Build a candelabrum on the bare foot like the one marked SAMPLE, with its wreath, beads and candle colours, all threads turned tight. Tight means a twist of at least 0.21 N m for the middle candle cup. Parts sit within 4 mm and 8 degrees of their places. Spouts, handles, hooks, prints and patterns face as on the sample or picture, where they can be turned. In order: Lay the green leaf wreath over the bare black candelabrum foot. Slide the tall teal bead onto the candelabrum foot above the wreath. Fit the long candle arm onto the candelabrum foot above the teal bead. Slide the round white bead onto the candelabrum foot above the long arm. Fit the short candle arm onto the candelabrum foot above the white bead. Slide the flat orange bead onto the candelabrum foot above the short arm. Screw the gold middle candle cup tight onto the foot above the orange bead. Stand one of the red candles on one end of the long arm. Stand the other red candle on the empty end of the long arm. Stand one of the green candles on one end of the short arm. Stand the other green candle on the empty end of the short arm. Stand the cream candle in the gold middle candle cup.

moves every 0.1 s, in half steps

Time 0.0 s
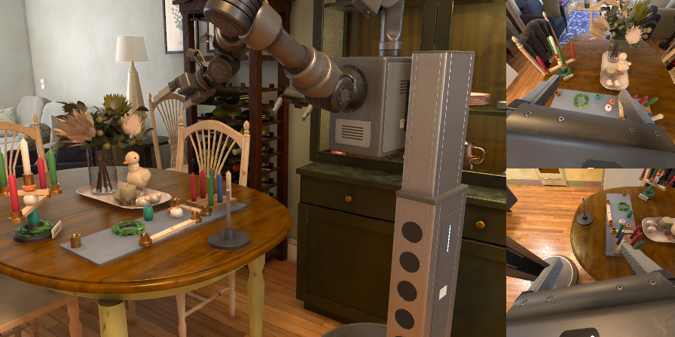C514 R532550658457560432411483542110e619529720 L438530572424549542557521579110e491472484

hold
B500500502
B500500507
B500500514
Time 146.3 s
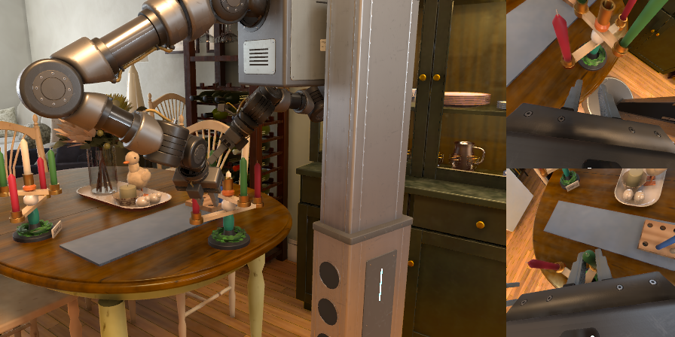C514 R467574572433574509513500599018e555535620 L471590517515576563597500477030e412512441

hold
hold
hold
R502502499501500497517
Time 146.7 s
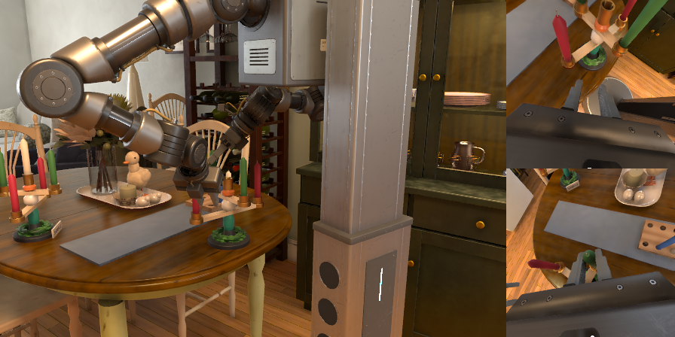C514 R467574572433574509513500599018e555535620 L471590517515576563597500477030e412512441

hold
hold
hold
R511496499
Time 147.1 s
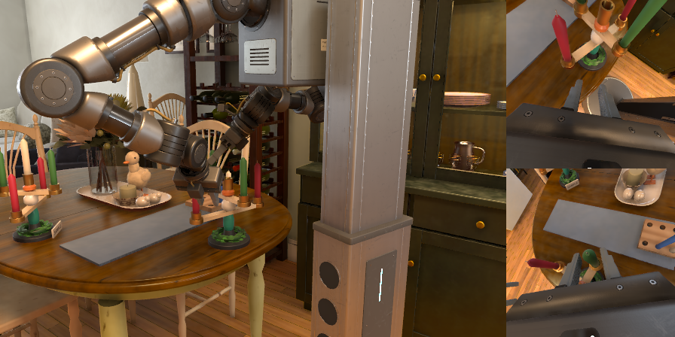C514 R467574572434574509513500599035e555536619 L471590517515576563597500477030e412512441

R529486496
R551480503500502500500
R563482517500504500500
R570486534500506500500e522510500
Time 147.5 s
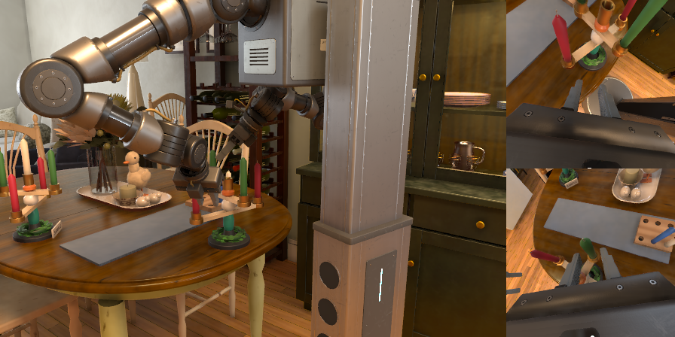C514 R475571572434574509514500599035e560542614 L471590517515576563597500477030e412512441

R558502555499508498500e545488538
R543516577501510497500e589490550
R531532594500512496500e623494549
R525534609499514498500e617482547
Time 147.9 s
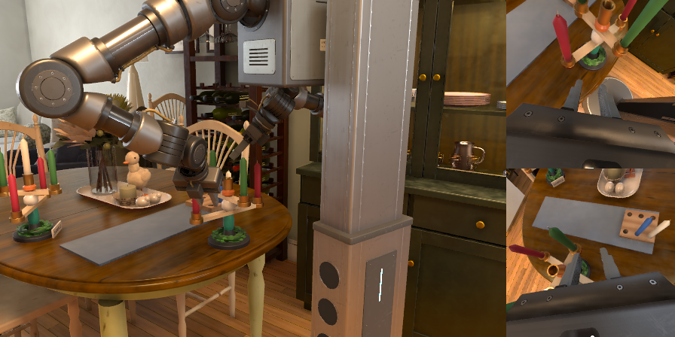C514 R485574585436576513520500598035e574540621 L471590517515576563597500477030e412512441

R518534617500514500500e595474543
R508534622500516500500e573482527
R495536620500516500500e548486518
R489538621499516498500e526484516
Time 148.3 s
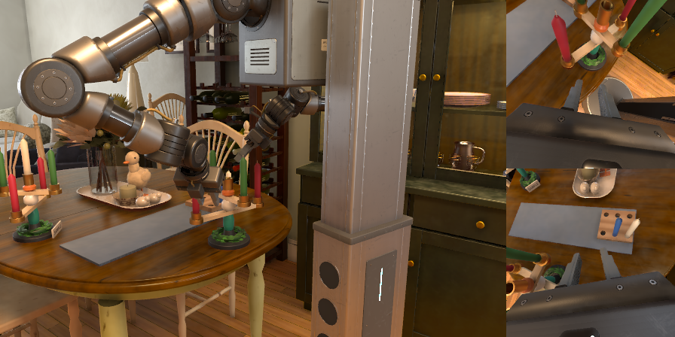C514 R487581607438576519530500595035e589537627 L471590517515576563597500477030e412512441

R481538618499516498500
R473536616500516500500
R464538612500516500500
R455538607501514497500
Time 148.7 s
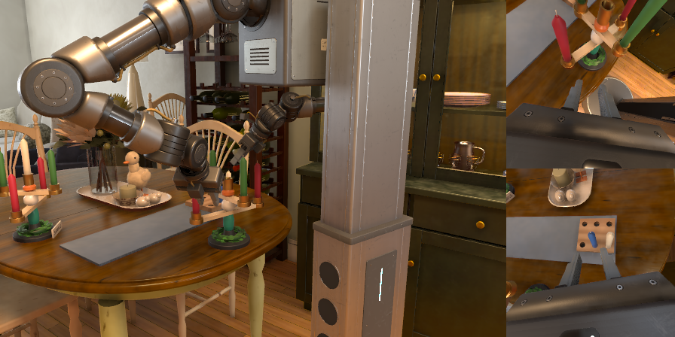C514 R482589630441577525540500592035e588534630 L471590517515577563597500477030e412512441

R453534595501512497500
R462534570499510498500
R476530544500508500500
R488522520
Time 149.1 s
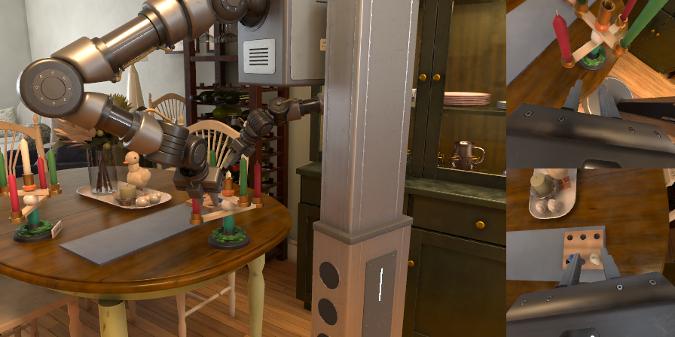C514 R475595645444578529546500589035e579533630 L471590517515577563597500477030e412512441

R498512505
hold
hold
hold
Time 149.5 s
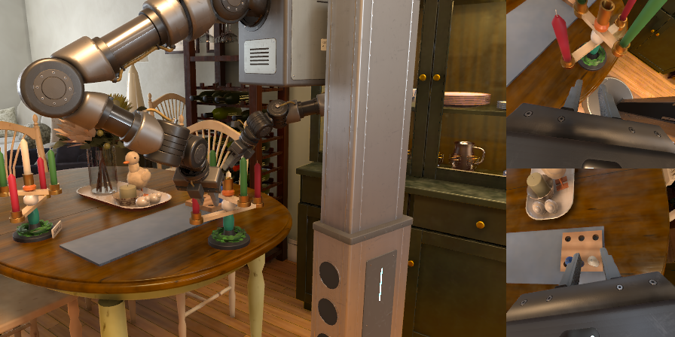C514 R474597646444578529547500588035e578533630 L471590517515576563597500477030e412512441

R499514498
R499528498
R501544497
R501550497
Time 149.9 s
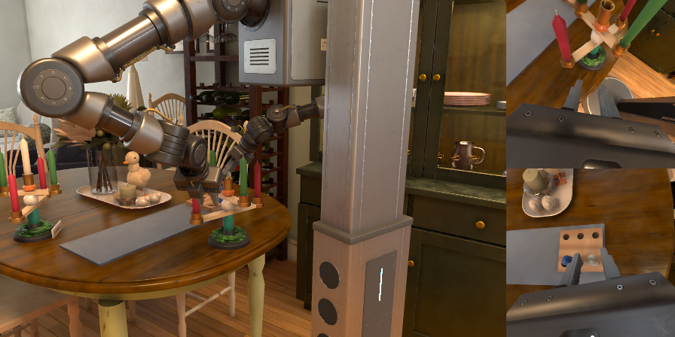C514 R474603645444578529547500588035e577534629 L471590517515576563597500477030e412512441

R501548497
R500536500
R500520500
hold
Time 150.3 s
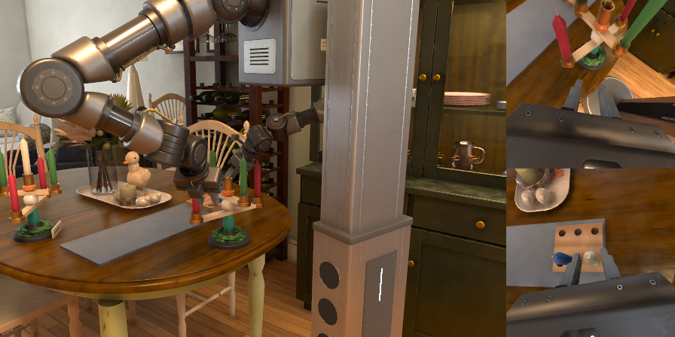C514 R474609645444578529547500588035e576536626 L471590517515577563597500477030e412512441

hold
hold
R501500502500500500473
hold
hold
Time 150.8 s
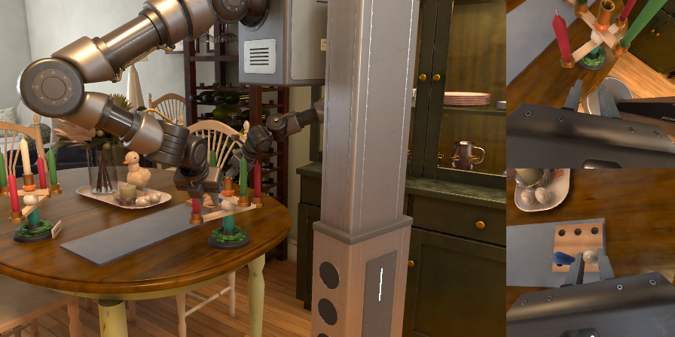C514 R474609645444578529547500588019e576536626 L471590517515576563597500477030e412512441

hold
R500496500
R500480500
R501456497
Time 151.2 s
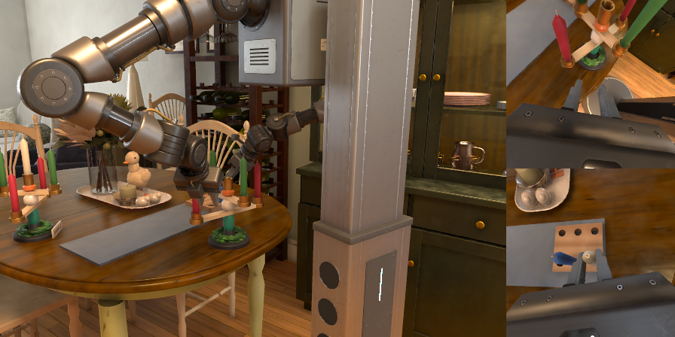C514 R474608645444578529547500588019e576536627 L471590517515576563597500477030e412512441

R503428489500498500500
R509412477500494500500
R522416452499488498500
R533432424499482498500
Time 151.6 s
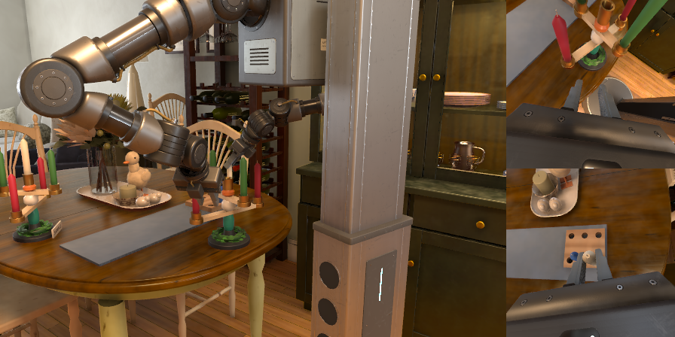C514 R476593641443578528544500590019e581532631 L471590517515576563597500477030e412512441

R540448404500478500500
R541454397500476500500e536506499
R535456394500474500500e523506497
R528454393500474500500
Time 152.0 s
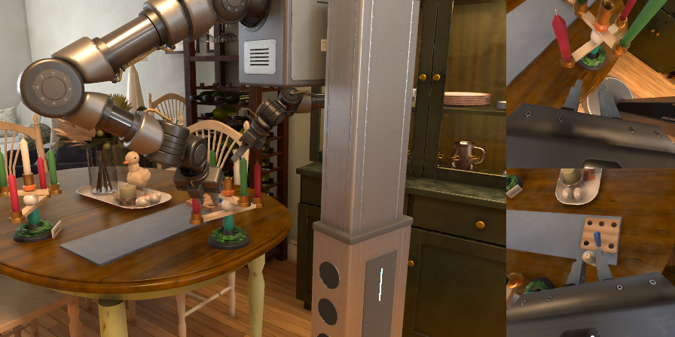C514 R483583622440578519530499596019e588533631 L471590517515576563597500477030e412512441

R519456389497474499500
R515456386497474499500
R509454387499474498500
R505454389500474500500
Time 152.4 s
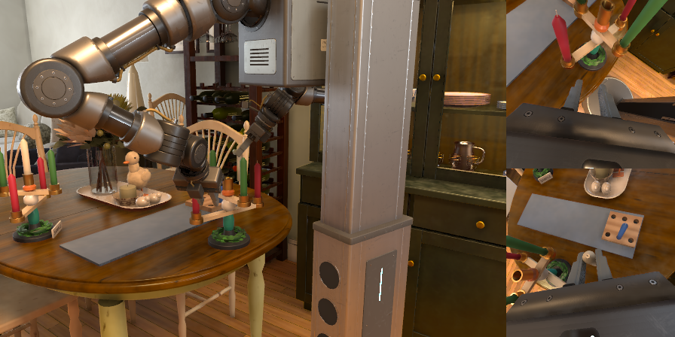C514 R487574601438578508513500599019e583532632 L471590517515576563597500477030e412512441

R497454386500474500500
R493454387500474500500e379448514
R486454388499474498500e351412522
R481456390499476498500e335384516
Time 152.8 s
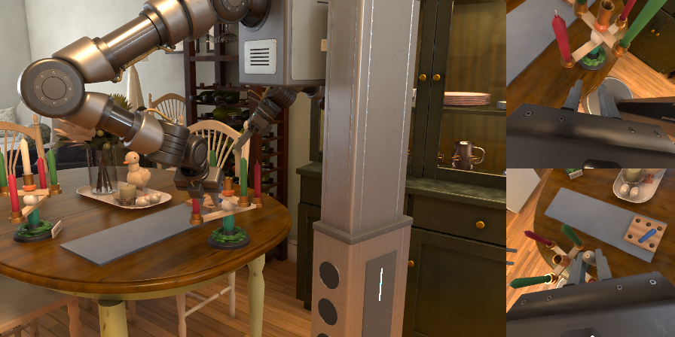C514 R485565580436577498496500600019e562524634 L471590517515577563597500477030e412512441

R476458393499476498500e334372494
R474462398501476497500e346376477
R478476419501480497500e393420468
R485492440499486498500e440468468
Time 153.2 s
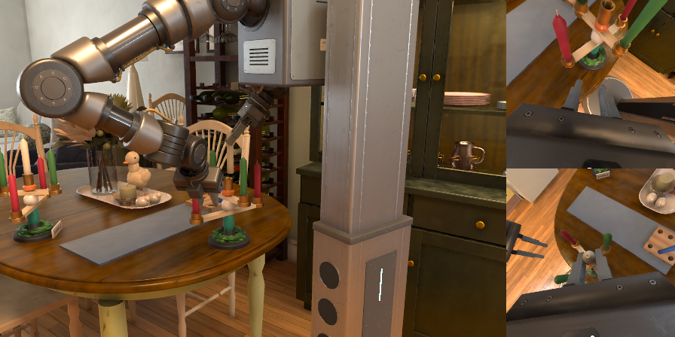C514 R480558561438578489482499598019e534503631 L471590517515576563597500477030e412512441

R493502470e480504483
R500506491e499512494
R502506499e506510499
hold
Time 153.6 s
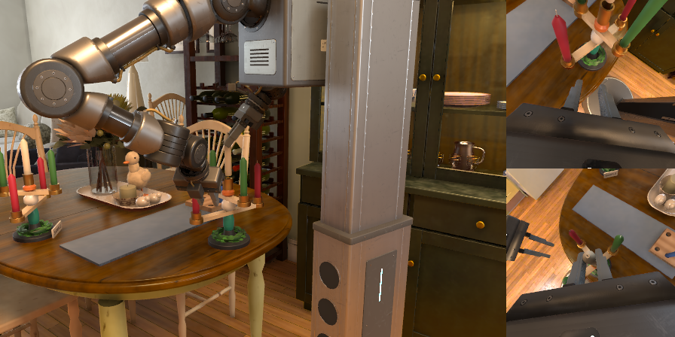C514 R479559557439578487479500598019e532504629 L471590517515577563597500477030e412512441

hold
hold
hold
R500510500
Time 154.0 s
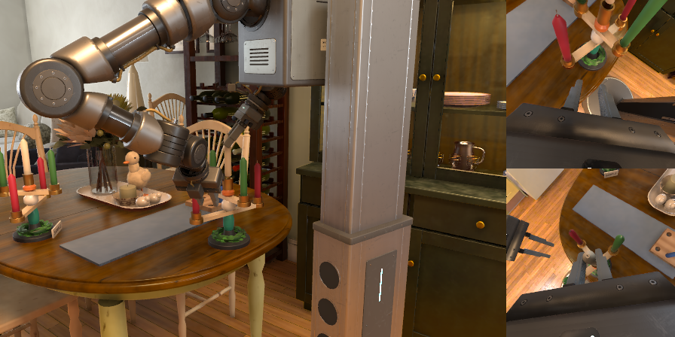C514 R479559557439578487479500598019e532504629 L471590517515576563597500477030e412512441

R500522500
R500530500
R501532502499500503500
R502532499
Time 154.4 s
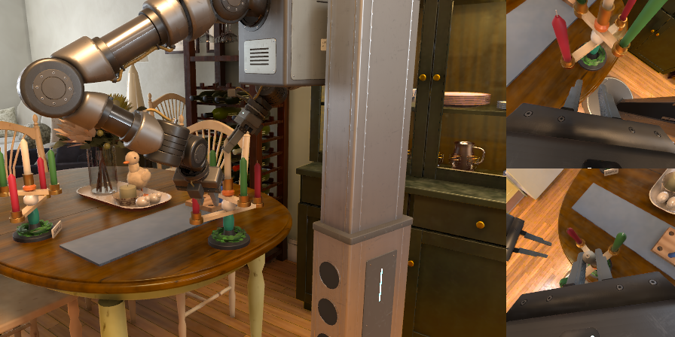C514 R479564557438578487479500598019e537510629 L471590517515576563597500477030e412512441

R500534500
R500526500
R500522500
R500514500
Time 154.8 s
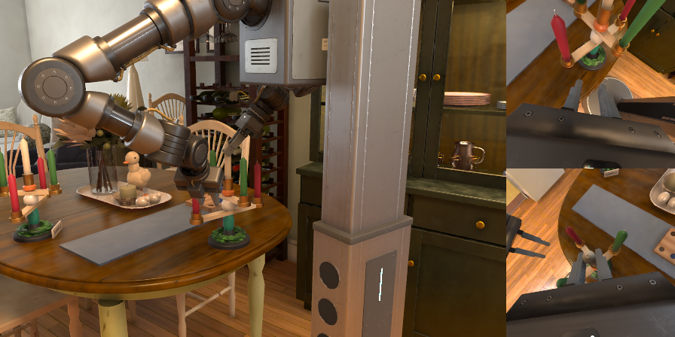C514 R479566557436576486479500598019e542515629 L471590517514576563597500477030e412512441

R498504501
R500502500
R500502500
hold
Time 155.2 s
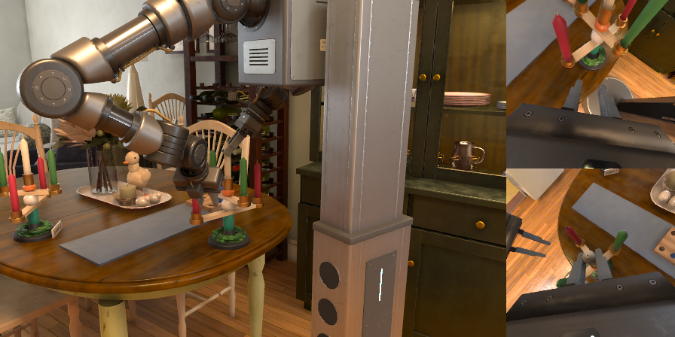C514 R479566557438577486479500598019e540514629 L471590517515576563597500477030e412512441

hold
hold
R500502500499500498529
hold
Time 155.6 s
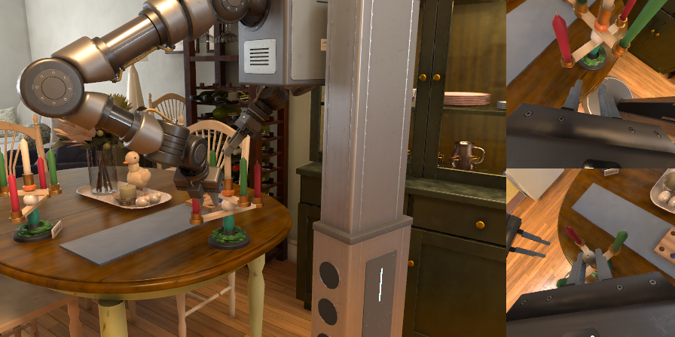C514 R479566557438577486479500598019e540514629 L471590517515576563597500477030e412512441

hold
hold
hold
hold
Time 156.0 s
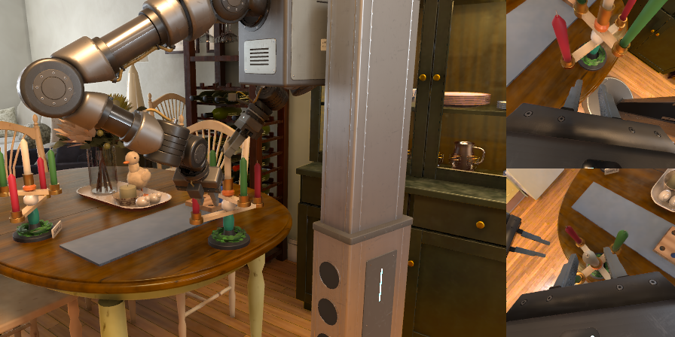C514 R479566557438577486479501598048e540514629 L471590517515576563597500477030e412512441

R511494503
R528486506
R550478519
R570474535
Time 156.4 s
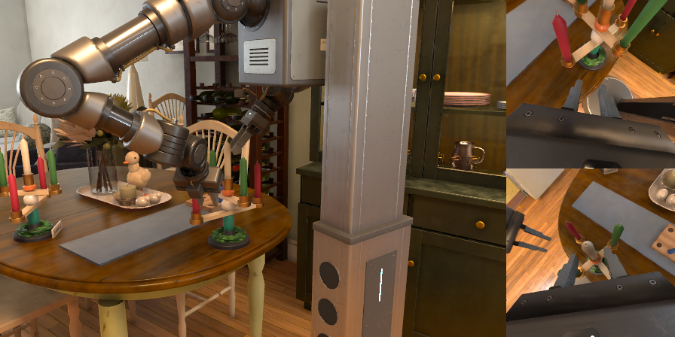C514 R485563559438577486479501598048e540511631 L471590517515576563597500477030e412512441

R576480559
R568494582
R556508599
R550516605
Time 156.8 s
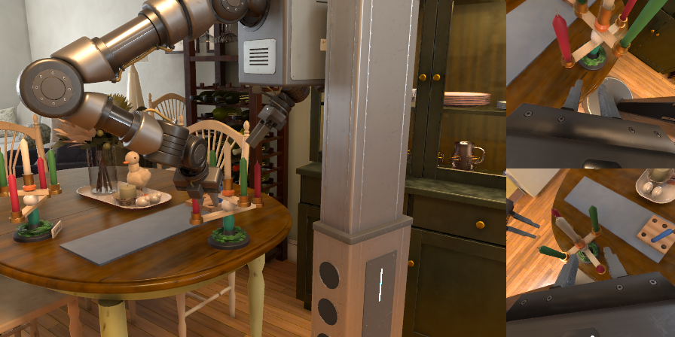C514 R498562575438577486479501598048e563512642 L471590517515576563597500477030e412512441

R548516604501500502500
R544516601
R538514591
R529510573501500502500
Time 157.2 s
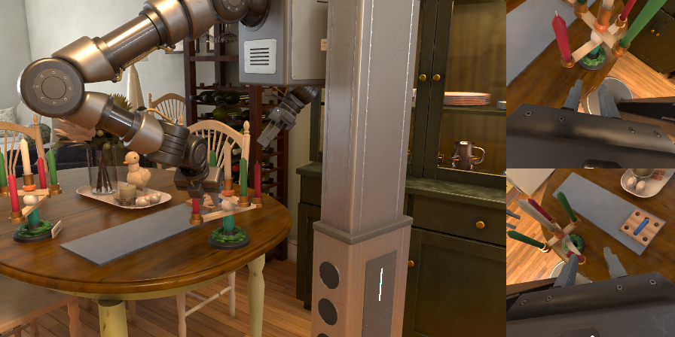C514 R506565593438577486479500598048e596514645 L471590517515576563597500477030e412512441

R520508546
R510504524
R503502505
hold
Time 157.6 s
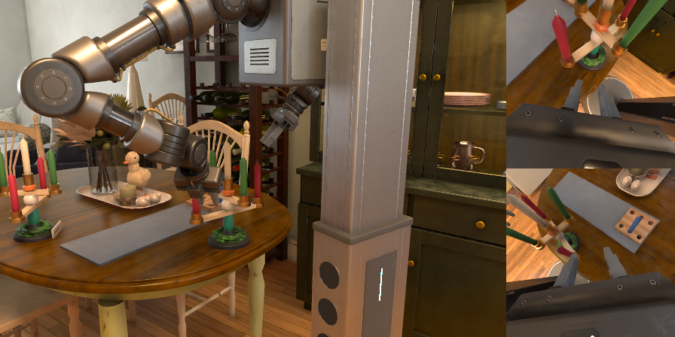C514 R508566598437577487479500598048e604513644 L471590517515577563597500477030e412512441

hold
hold
hold
hold
hold
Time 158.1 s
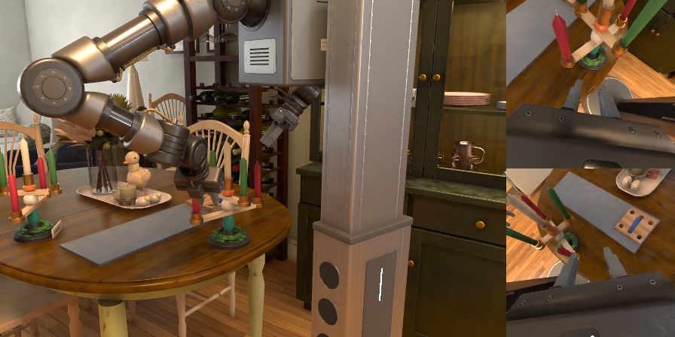C514 R508566598437577487479500598048e604513644 L471590517515577563597500477030e412512441

hold
hold
hold
hold
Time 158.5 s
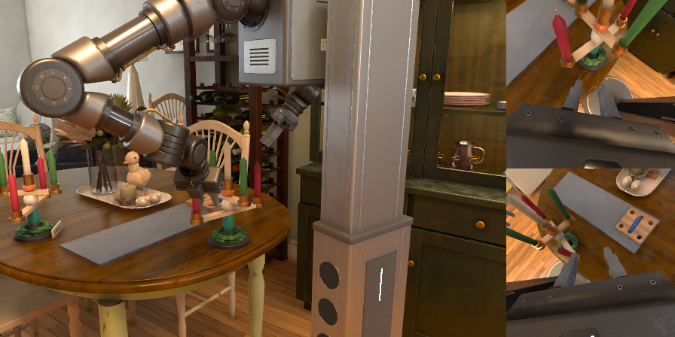C514 R508566598437577487479500598048e604513644 L471590517515576563597500477030e412512441

hold
hold
hold
hold
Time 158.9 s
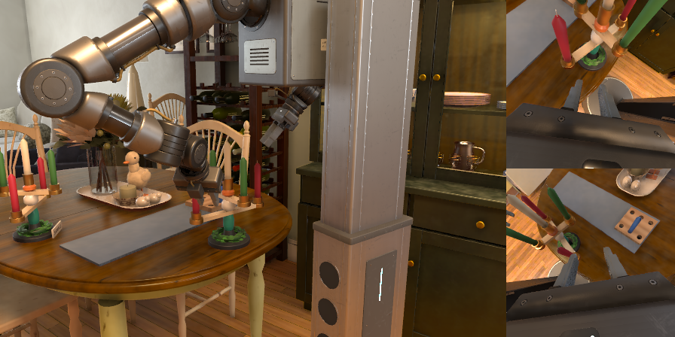C514 R508566598437577487479500598048e604513644 L471590517515577563597500477030e412512441

done
